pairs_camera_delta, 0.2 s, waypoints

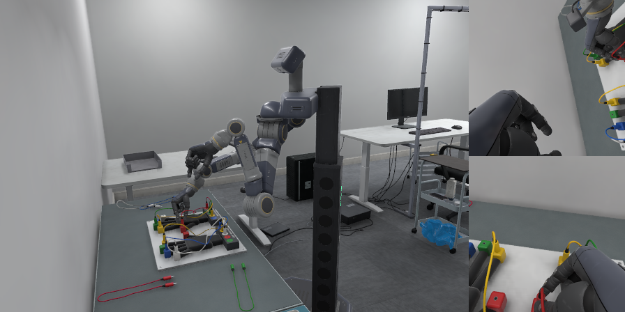R -226 270 1467, 14 95 -28, -99 11 -14, 0, tips 15 37 125, 16 57 127, 7 45 63, -10 43 56, -22 42 51. L -151 70 1257, -37 88 -29, 78 12 -62, 11, tips 15 -28 125, 15 -65 125, 6 -44 74, -10 -41 66, -21 -39 60. Base. Camera 1451, -4 -97 -25

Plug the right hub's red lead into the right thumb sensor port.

R: position x=+1 y=+0 z=+0 rotation rx=+0.4 ry=+0.0 rz=-0.3 thumb thumb_x=+3 thumb_y=+28 thumb_z=-11 index index_x=+5 index_y=-27 index_z=-12 middle middle_x=+0 middle_y=+0 middle_z=+0 ring ring_x=+0 ring_y=+0 ring_z=+0 little little_x=+0 little_y=+0 little_z=+0 | L: position x=+0 y=+0 z=+0 grip=+1 thumb thumb_x=+0 thumb_y=+1 thumb_z=+0 index index_x=+0 index_y=+0 index_z=+0 middle middle_x=+0 middle_y=+0 middle_z=+0 ring ring_x=+0 ring_y=+0 ring_z=+0 little little_x=+0 little_y=+0 little_z=+0 | base forward=+0 left=+0 turn_left=+0.0
